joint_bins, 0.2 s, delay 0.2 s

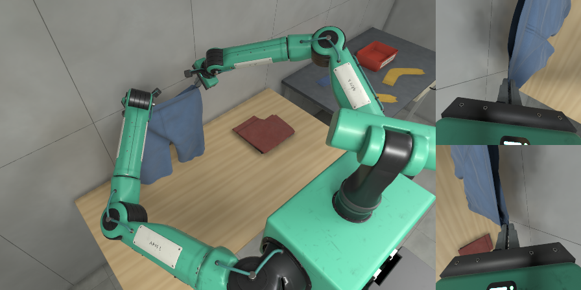R joints 117 21 -126 75 -90 50 -32, 824 -148 559, 60 1 -80, 80 -1 60, 3. L joints 75 22 -55 74 -137 85 -51, 832 160 537, 60 0 -80, -80 1 -60, 4. Torso joints 895. Base. Camera 7 396 1287, 51 -41 -76, -63 -78 -1

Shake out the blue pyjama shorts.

111 117 134 93 134 125 107 10 133 114 125 92 126 107 117 12 128 128 128 128
